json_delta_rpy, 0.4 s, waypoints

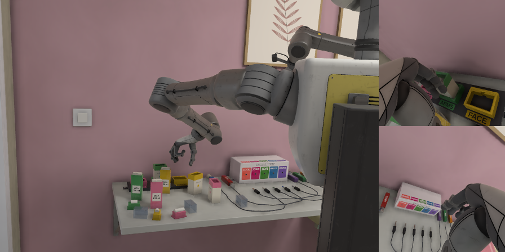R 611 93 456, 0 0 -100, 100 0 0, 104, tips 9 -10 133, 25 112 135, 7 113 135, -11 113 131. L 700 507 145, 10 5 -99, -26 -96 -8, 58, tips 13 -14 134, 26 -88 136, 7 -88 135, -11 -43 71. Camera -765 304 563, 98 12 -17, 13 -99 5

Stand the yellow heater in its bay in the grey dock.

{"right": {"position": {"x": 0.2, "y": 0.0, "z": -0.1}, "rotation": {"roll": 0.1, "pitch": -0.1, "yaw": 0.0}}, "left": {"position": {"x": -12.3, "y": -57.0, "z": -21.1}, "rotation": {"roll": -3.5, "pitch": 6.0, "yaw": -19.6}, "thumb": {"thumb_x": -0.2, "thumb_y": 0.8, "thumb_z": 0.6}, "index": {"index_x": 0.0, "index_y": 0.4, "index_z": 0.0}, "middle": {"middle_x": 0.0, "middle_y": 0.2, "middle_z": 0.0}, "ring": {"ring_x": 0.0, "ring_y": 0.0, "ring_z": -0.6}}}
